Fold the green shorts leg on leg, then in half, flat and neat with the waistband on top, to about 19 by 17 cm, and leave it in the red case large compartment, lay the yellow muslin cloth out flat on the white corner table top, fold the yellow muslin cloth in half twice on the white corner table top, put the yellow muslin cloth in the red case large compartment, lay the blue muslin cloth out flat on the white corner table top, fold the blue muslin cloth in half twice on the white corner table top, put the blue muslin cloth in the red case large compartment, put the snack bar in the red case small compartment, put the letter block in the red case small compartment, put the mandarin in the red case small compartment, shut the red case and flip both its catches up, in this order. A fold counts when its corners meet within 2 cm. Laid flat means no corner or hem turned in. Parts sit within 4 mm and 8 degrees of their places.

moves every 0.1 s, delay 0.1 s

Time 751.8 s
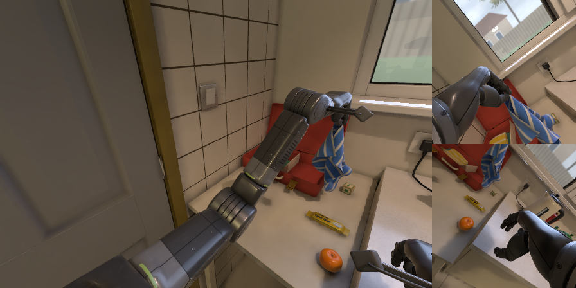C525 R578594297514597519559476577049t515515624i524579625m506579625r490540566l479539560e616574221 L591545378551577539439564453000t513461625i525454624m504452626r490457556l478458551e503581326 E541522

L519498485500505500500 B501495521
L518499486500504500500 B501495521
L517499486500504500500 B501495520
L517499486500504499500 B501495520
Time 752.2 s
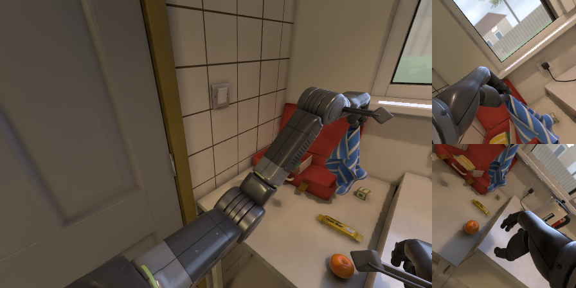C525 R577596297514597519559476577049t515515624i524579625m506579625r490540566l479539560e615575221 L598547373553577536436564457000t513461625i525454624m504452626r490457556l478458551e505581324 E541522

L516498486501504499500 B501495519
L515498486501504500500 B501496519
L514498487500504500500 B501496518
L513498487500504500500 B501496517
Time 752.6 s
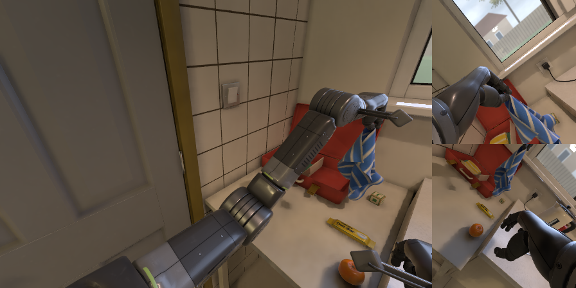C525 R577596297514597519559476577049t515515624i524579625m506579625r490540566l479539560e615575221 L605547368555577533434564461000t513461625i525454624m504452626r490457556l478458551e509579322 E541522

L513499487500504500500 B501496516
L512499487500503500500 B501497516
L511499488500503499500 B501497515
L510498489500503499500 B501497514
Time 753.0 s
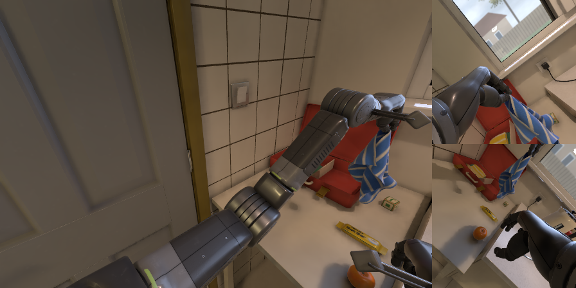C525 R580596295514597519559476577049t515515624i524579625m506579625r490540566l479539560e617576219 L614548361557577530432564464000t513461625i525454624m504452626r490457556l478458551e514578319 E541522

L509499490500503500500 B501497513
L509499489500503500500 B500497513
L508499490500503500500 B500497512
L507498491 B501497511
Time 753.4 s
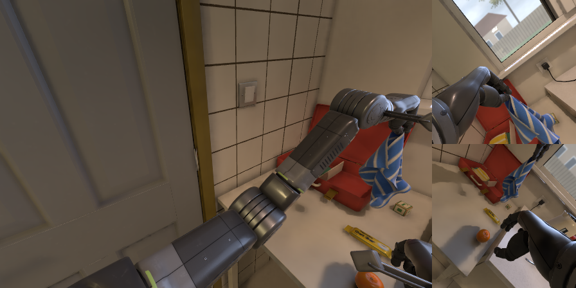C526 R580596295514597519559476577049t515515624i524579625m506579625r490540566l479539560e617576218 L618548356558577527431564467000t513461625i525454624m504452626r490457556l478458551e517577316 E541522

L506498492500502500500 B501498510
L506499492500502500500 B500498509
L505499493500502500500 B500498508
L504498493500502499500 B501498507
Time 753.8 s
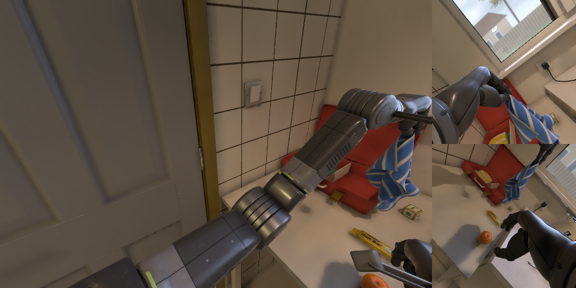C526 R580596295514597519560476577049t515515624i524579625m506579625r490540566l479539560e617576218 L622548353559577526429564469000t513461625i525454624m504452626r490457556l478458551e518575315 E541522

L504499494 B501498507
L503499495500501500500 B500499506
L502499496500501500500 B500499505
L500497496 B500499503
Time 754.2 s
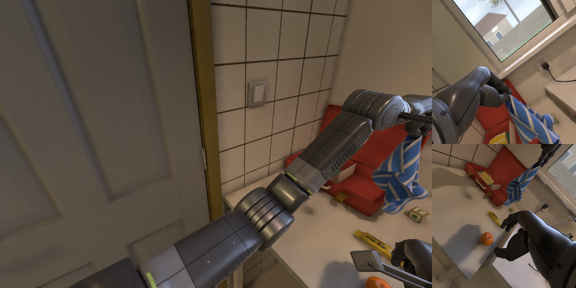C526 R580596295514597519560476576049t515515624i524579625m506579625r490540566l479539560e617576218 L624548351559577524429564471000t513461625i525454624m504452626r490457556l478458551e519575314 E541522

L500499497 B500499503
hold
L499499499
hold
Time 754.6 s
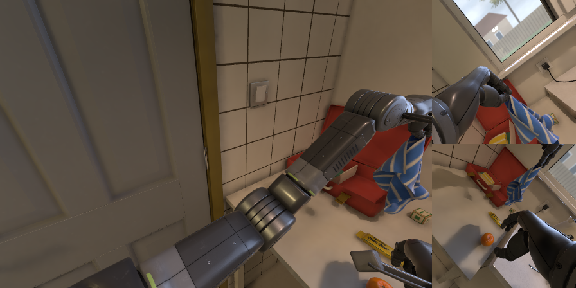C525 R580596294515597519560476576049t515515624i524579625m506579625r490540566l479539560e617576218 L625548350560577524429564471000t513461625i525454624m504452626r490457556l478458551e520575314 E541522

hold
hold
hold
hold
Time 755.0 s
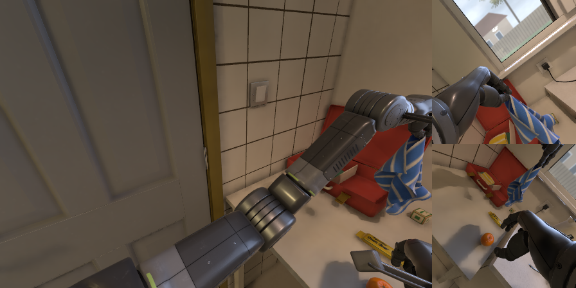C526 R580596294515597519560476576049t515515624i524579625m506579625r490540566l479539560e617576218 L625548350560577524429564471000t513461625i525454624m504452626r490457556l478458551e520575314 E541522

hold
hold
L494499502
L489499504e492503509
L483499507e486503515
